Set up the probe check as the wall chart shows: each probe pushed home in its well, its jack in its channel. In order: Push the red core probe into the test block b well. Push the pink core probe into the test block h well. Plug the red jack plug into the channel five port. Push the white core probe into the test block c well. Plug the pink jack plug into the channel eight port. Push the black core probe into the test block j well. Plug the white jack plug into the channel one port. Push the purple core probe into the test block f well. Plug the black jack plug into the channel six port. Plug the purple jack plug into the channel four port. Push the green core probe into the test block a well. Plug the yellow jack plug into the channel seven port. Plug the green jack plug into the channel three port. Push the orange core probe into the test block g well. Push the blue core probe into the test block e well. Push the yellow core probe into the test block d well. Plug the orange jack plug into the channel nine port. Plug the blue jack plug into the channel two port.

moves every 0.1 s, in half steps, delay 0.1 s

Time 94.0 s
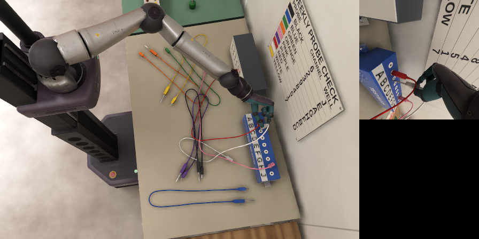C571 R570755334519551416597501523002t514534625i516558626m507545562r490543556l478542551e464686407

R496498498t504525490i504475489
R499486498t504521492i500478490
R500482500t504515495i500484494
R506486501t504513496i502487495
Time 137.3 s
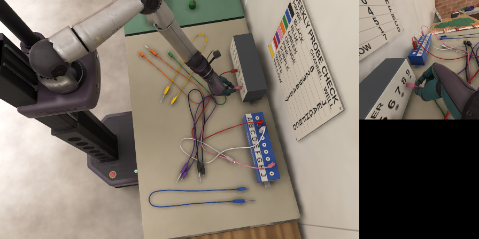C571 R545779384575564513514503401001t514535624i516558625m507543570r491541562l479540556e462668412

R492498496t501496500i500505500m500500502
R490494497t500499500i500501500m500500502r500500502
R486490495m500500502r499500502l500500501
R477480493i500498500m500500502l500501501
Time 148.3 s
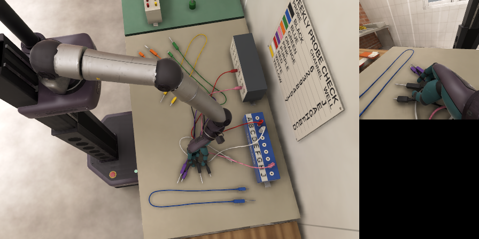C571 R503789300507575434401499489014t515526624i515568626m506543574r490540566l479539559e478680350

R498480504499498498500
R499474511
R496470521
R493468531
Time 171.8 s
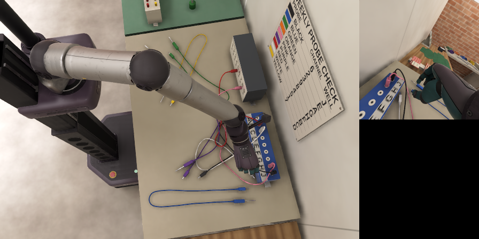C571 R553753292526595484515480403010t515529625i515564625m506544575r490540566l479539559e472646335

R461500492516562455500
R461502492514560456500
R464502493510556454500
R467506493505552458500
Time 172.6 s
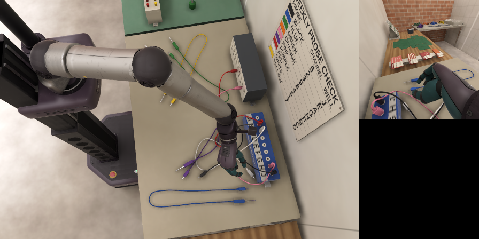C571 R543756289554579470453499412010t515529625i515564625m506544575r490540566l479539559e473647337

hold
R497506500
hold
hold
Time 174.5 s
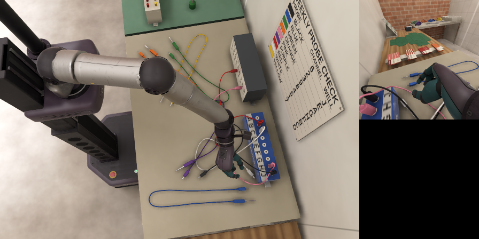C571 R543771289555577469451500413010t515529625i515564625m506544575r490540566l479539559e474663338

R497556500e500560500
R497548500e499554498
R497534500e497540500
hold
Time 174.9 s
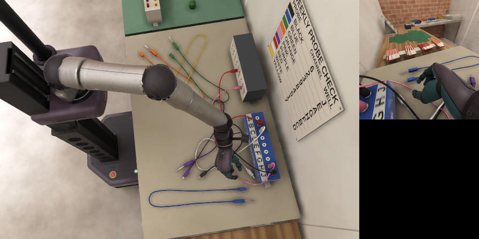C571 R543780289555577469451500413010t515529625i515564625m506544575r490540566l479539559e474671338

hold
hold
R498500501
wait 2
R507502502
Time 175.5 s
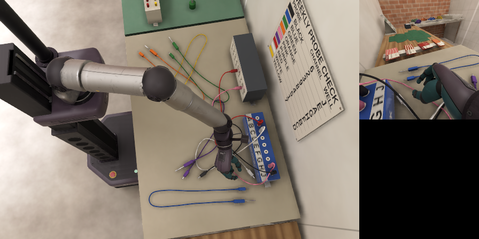C571 R543780289555577469451500413010t515529625i515564625m506544575r490540566l479539559e474672338

R515506503500502500500
R531512507
R542516508499502498500
R547516509
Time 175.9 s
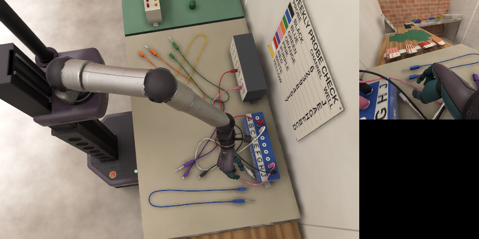C571 R547782290555577468450500413010t515529625i515564625m506544575r490540566l479539559e474675338

R546514507
R541512507
R535510506
R524510504
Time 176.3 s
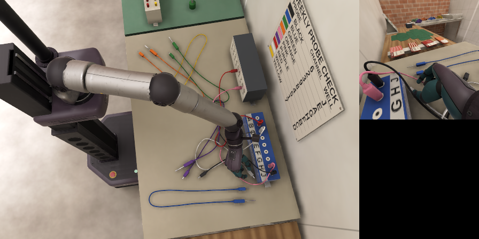C571 R554784291555577468450499413010t515529625i515564625m506544575r490540566l479539559e476683339

R514510505
R507506502
hold
hold
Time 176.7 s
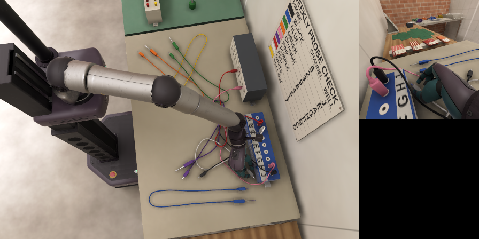C571 R557786291555577468450499413010t515529625i515564625m506544575r490540566l479539559e477688340

hold
R497498500
R497500500502498499500
R497504500
R497506500
R497508500
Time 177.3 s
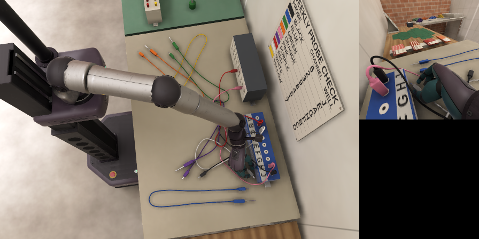C571 R557786291556577468451500413010t515529625i515564625m506544575r490540566l479539559e477688339

R497508500
R497508500
hold
hold
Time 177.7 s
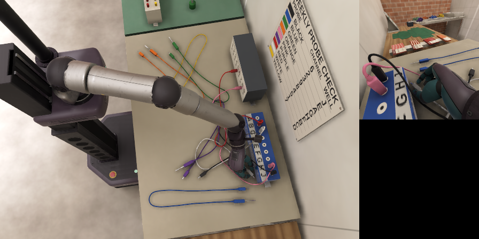C571 R557788291556577469451500413010t515529625i515564625m506544575r490540566l479539559e477690339

hold
R496498501t500502499i500499500
R493498501t500508498i501494499m500500498
R487498500499500498500t500503500i500498500m500500499
R482498499t500508498i501493498m500500498r500500499
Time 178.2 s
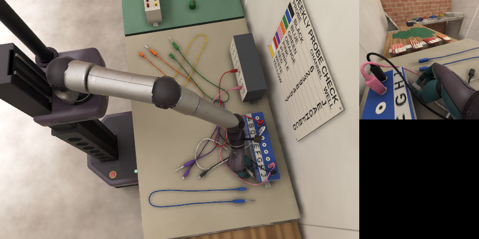C571 R557788291556577469451500413006t515532624i516562625m506544575r490540566l479539559e477689339

R482500499t501515495i502486495m500500497r500500497l501500498
R486498498t501517494i502485494
Rt502513496i502488496m500500497r500500497l501501497
Rt502511497i502490497m500500497r500500497
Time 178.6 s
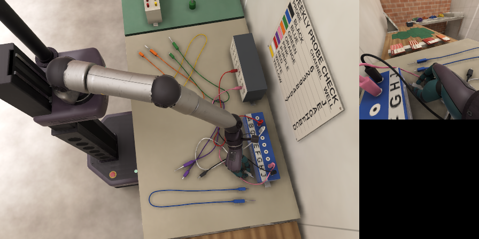C571 R555788291556576468451500413001t515536623i516559624m506544571r490540563l479539558e477687339

Rt502509497i502491497m500500497l500500498
Rt501508498i501492498m500500497r500500497l500500498
Rt501505499i500494499m500500497l500500498
Rt501503499i500496499m500500497r500501497l500501498
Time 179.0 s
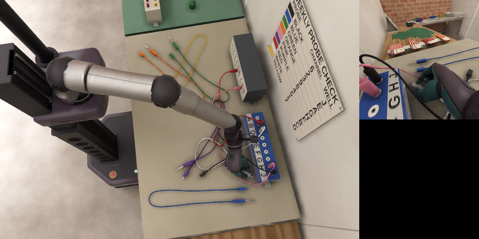C571 R554788291556576468451500413001t515536623i516560625m506544568r490540560l479539554e477687339

Rt501508498i501491497r500501499
R498500501t502515495i503485494r500501499l500501499
Rt502518494i503483494m500500499r500501499l500501499
Rm500501498
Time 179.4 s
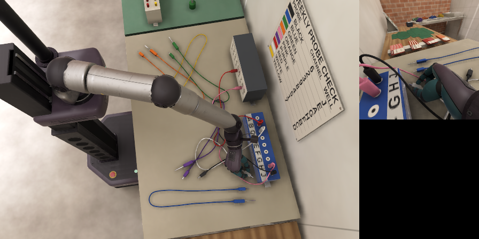C571 R554788291556576468451500413001t515536624i516559625m506544565r490541558l478540553e477687339

Rr500501498l500501499
Rt502517494i502482493
Rr500501499
hold
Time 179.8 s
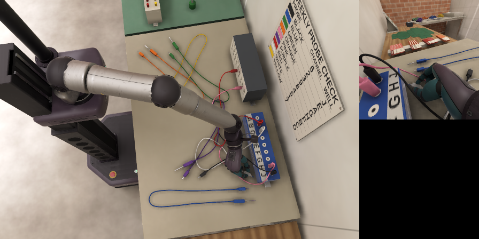C571 R554788291556576468451500413001t515537624i517559625m506545563r490542557l478542552e477687339

hold
R493496501
R487490500
R475482497
R459470493
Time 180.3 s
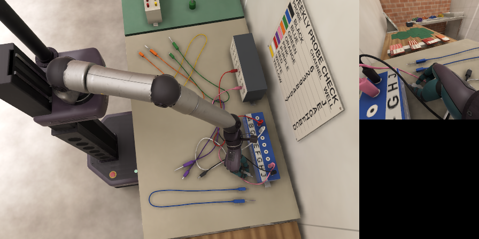C571 R553788291556576468451500413000t514537624i517559625m506545563r490543556l478542552e476686339

R444460490
R434452490
R435444495
R441436503500498500500
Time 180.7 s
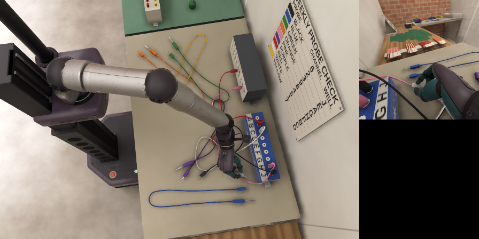C571 R545782289557576468451500413000t514537624i517559625m506545563r490543556l478542552e475676338

R456428524500492500500
R466422551500484500500
R475420585500476500500
R476420610500470500500
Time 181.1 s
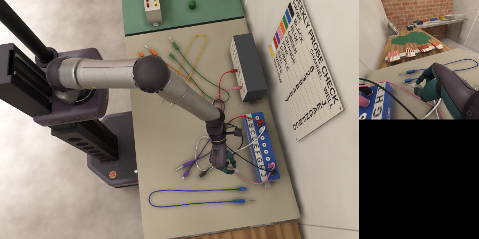C571 R538770294558576472456500410000t514537624i517559625m506545563r490543556l478542552e470661340

R478422626500464500500
R479424633500462500500
R480428637500460500500
R478436641500458500500
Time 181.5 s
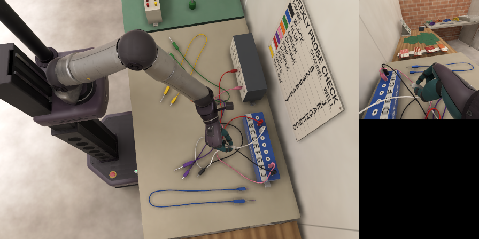C571 R534755318563576486478500402000t513537624i517559625m506545563r490543556l478542552e461642351

R478448644500458500500
R477460647500456500500
R478470648499456498500
R478476651500454497500
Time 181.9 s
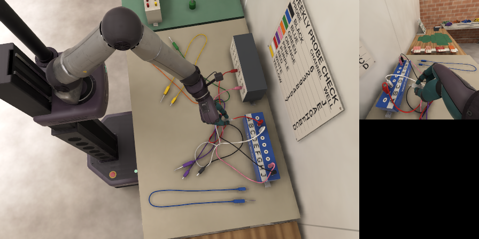C571 R531748340565576500500500400000t513537623i517559625m506545563r490543556l478542552e456635357

R478482651502454499500
R479486653502454499500
R479496653500456500500t505517494m500500499l500500499
R479504653500456500500
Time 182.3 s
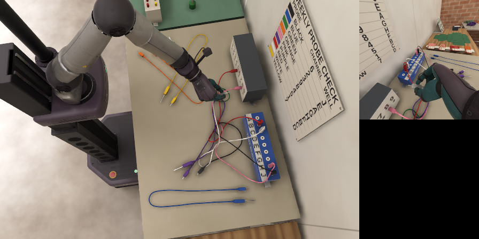C571 R527746370563575519529500404000t513537623i517559625m506545563r490543556l478542551e451630366

R479510653502454499500
R479516653502454499500
R478522651502454499500
R480528650502456499500
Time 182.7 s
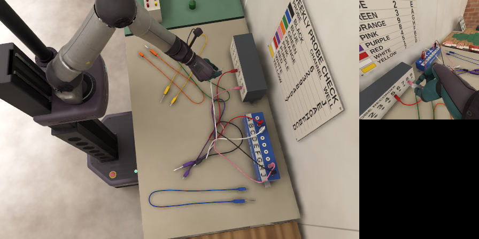C571 R525748393557575533550500413000t513537623i517559625m506545562r490543556l478542551e452631371

R482536646502456499500
R482546643502458499500
R481554642500458500500t506517494
R481558639502460499500
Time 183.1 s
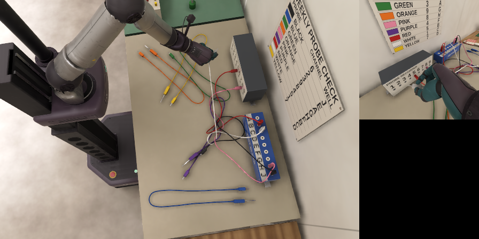C571 R521754419548575546570500428000t513537623i517559625m506545562r490543556l478542551e456638379

R482558630502464499500
R488554615503474500500
R498546582503496500500
R510536545503520500500
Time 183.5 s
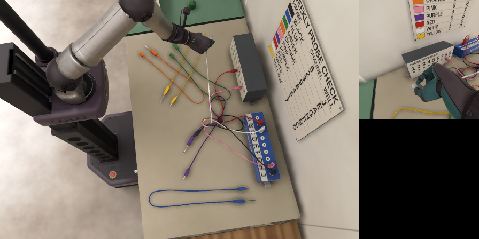C571 R519765442538575555582500443000t513537623i517559625m506545562r490543556l478542551e461650390

R521526507503546500500
R528520481501564502500
R533516467502574503500
R536518465502578503500
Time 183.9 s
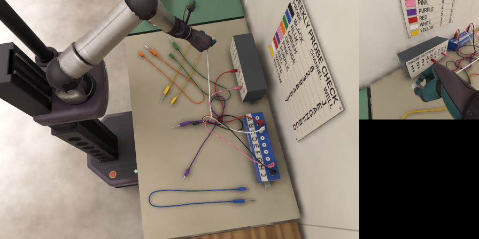C571 R524769441553574541561501420000t513537624i517559625m506545562r490543556l478542551e462658398

R541524471504576502500
R546532477501570502500
R544536488501554502500
R540536497500538500500t507517494
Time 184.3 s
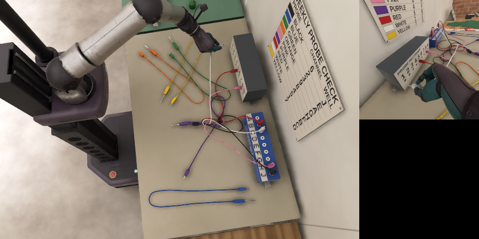C571 R532774437564574519524503403000t513537624i517559625m506545562r490543556l478542551e465670402

R529528498500522500500
R519516498500512500500
R509506498
hold
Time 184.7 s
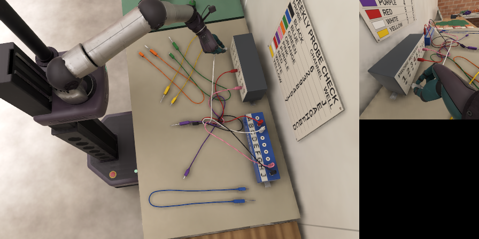C571 R536778437565575512515503401000t515537624i517559625m506545562r490543556l478542551e466678404

hold
hold
hold
hold
R498498497
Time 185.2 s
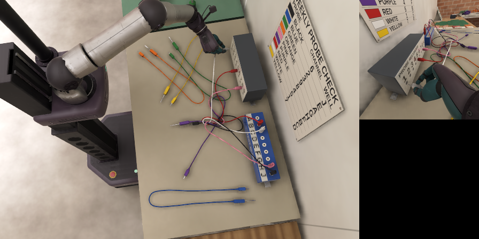C571 R537778437565575512514503401000t515537624i517559625m506545562r490543556l478542551e466678404

R499498496t504517494
hold
hold
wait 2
R499496496500496497500
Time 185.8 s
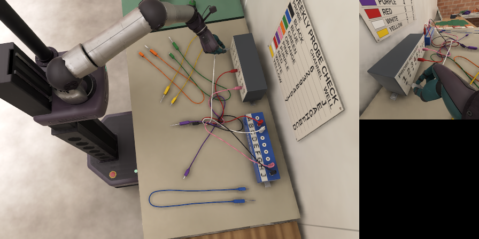C571 R537778437565575512514503401000t515537624i517559625m506545562r490543556l478542551e466678404

R501496492501486492500
R504496489503480490500
R507498489502482493500
R508500494
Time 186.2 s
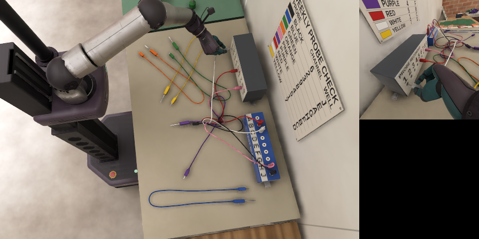C571 R537778436567572517522503402000t515537624i517559625m506545562r490543556l478542551e466676404

R512500499
R510498503
R507496502t503517494
hold
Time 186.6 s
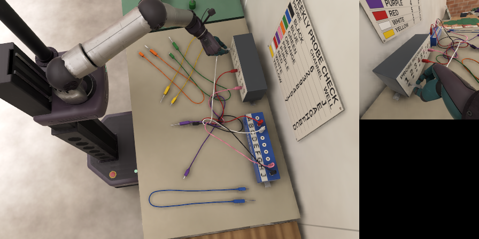C571 R539778436567572519525503403000t515537624i517559625m506545562r490543556l478542551e466676403

R503498500
hold
hold
R505498506500506500500t505527488i504473487m500500501l501500501
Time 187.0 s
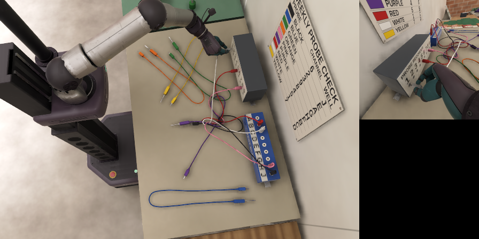C571 R539778436567572519524503403000t514537624i516559625m506545562r490543556l478542551e466676403

R507496512500512500500t506534482i506466481
R511496514500512500500t507535481i507465480l501500500
R511498511
R512498509502502499500t507534482
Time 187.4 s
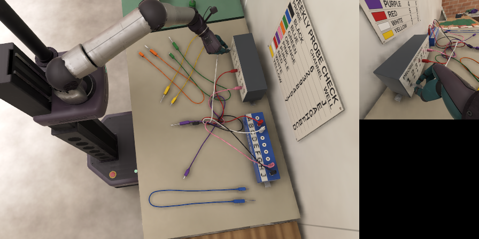C571 R541778437568572515518503402000t514538623i516560625m506545563r490543556l478542551e466679404

R513498507m500500499
R516498508
R516498508
hold
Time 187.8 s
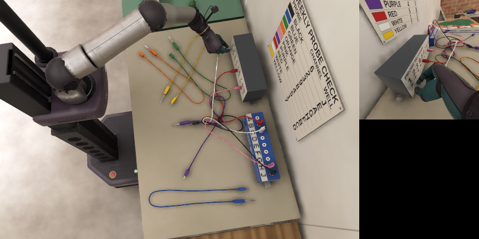C571 R541777437568572514518503402000t513539623i516560625m506545562r490543556l478542551e466680405

hold
R508498507
hold
hold
R505498504t506526488i506472487
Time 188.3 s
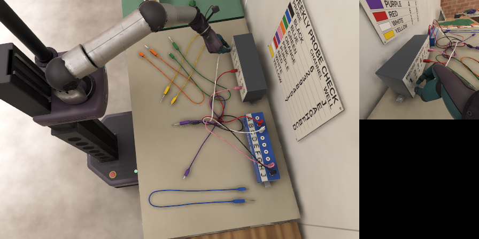C571 R542777437568572514518503402000t513539623i516560625m506545562r490543556l478542551e466681405

R503498500t502509497i502490497
R499498498t500499500i500501500
R498498497t500497500i500503500
R496498495t500495500i499503500
Ri500502500
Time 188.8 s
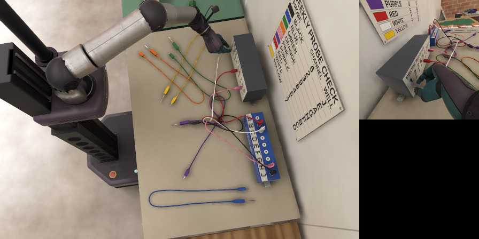C571 R542777438568572515518503402002t513537623i515563626m506545562r490543556l478542551e466680404

R492492496
R488488494t501497501i500499500m500499504r500499502l500499503
R479476493t502497501r500497504
R469466489500498500500m500499508r500498506l500498506
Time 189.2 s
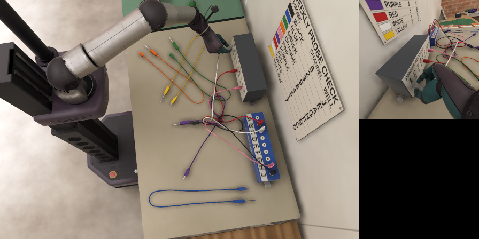C571 R541777437568571515519503402007t513532624i515565626m506544564r490542558l478541552e466677404

R458450482500492500500m500500505r500499504
R450442471501482502500t500499500m500500503l500500503
R452434454504464502500t500499500m500500502r500500502l500500502
R457434438506444505500m500500502r500500502
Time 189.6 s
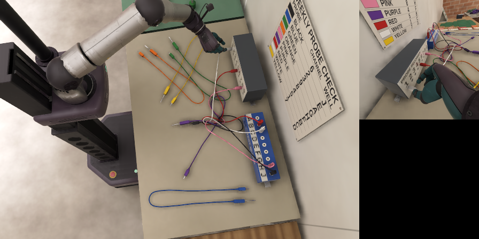C571 R534769434567572520525504403008t515530624i515564626m506544570r490540562l478540557e464663399

R464436421508428507500m500500502r500500502
R470440412510416510500m500500502r500500502l501500501
R471444411507410512500m500500502r500500502e477398343
R471450411505408514500m500500502
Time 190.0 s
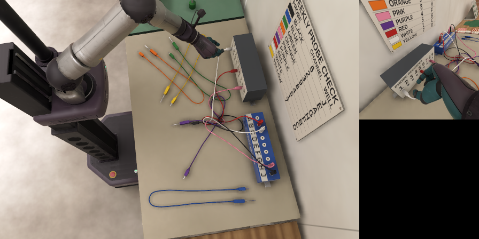C571 R529758423551571548562509422009t515530624i515564626m507543572r490540565l479540559e460642378

R471458414503410513500
R473466417501412512500
R476472420500414510500
R477478419498414507500
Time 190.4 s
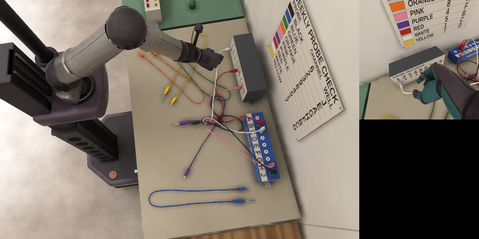C571 R524752412519573565589515457009t515530624i515564626m507543574r490540566l479540559e458637355

R482478415498414504500
R485478413498414501500
R487482411497414500500e457640318
R487488414498416497500
